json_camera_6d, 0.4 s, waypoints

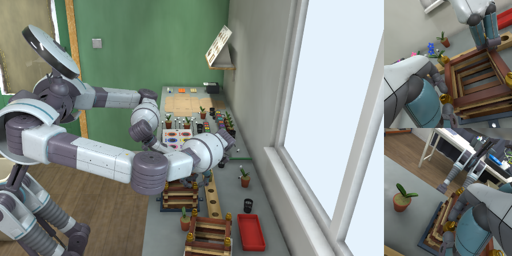R 13 265 1466, -3 91 42, -100 0 -8, 13, tips 24 35 133, 26 82 135, 9 55 93. L -122 210 1575, -3 91 42, -95 10 -28, 13, tips 24 -35 133, 26 -82 135, 9 -55 93. Base. Camera 976, 3 -91 -42
{"right": {"position": [0.013, 0.265, 1.466], "rotation": [0.074, 0.421, -0.904, -0.997, 0.002, -0.081], "gripper": 0.013, "thumb": [0.024, 0.035, 0.133], "index": [0.026, 0.082, 0.135], "middle": [0.009, 0.055, 0.093]}, "left": {"position": [-0.122, 0.210, 1.575], "rotation": [0.300, 0.413, -0.860, -0.954, 0.099, -0.284], "gripper": 0.013, "thumb": [0.024, -0.035, 0.133], "index": [0.026, -0.082, 0.135], "middle": [0.009, -0.055, 0.093]}, "base": [0.000, 0.000, 0.000]}

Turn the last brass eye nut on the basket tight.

{"right": {"position": [0.013, 0.265, 1.466], "rotation": [-0.115, 0.413, -0.903, -0.993, -0.077, 0.091], "gripper": 0.006, "thumb": [0.024, 0.039, 0.132], "index": [0.026, 0.075, 0.134], "middle": [0.009, 0.055, 0.092]}, "left": {"position": [-0.122, 0.210, 1.576], "rotation": [0.114, 0.425, -0.898, -0.993, 0.020, -0.116], "gripper": 0.007, "thumb": [0.025, -0.039, 0.131], "index": [0.027, -0.076, 0.134], "middle": [0.009, -0.055, 0.091]}, "base": [0.000, 0.000, 0.000]}
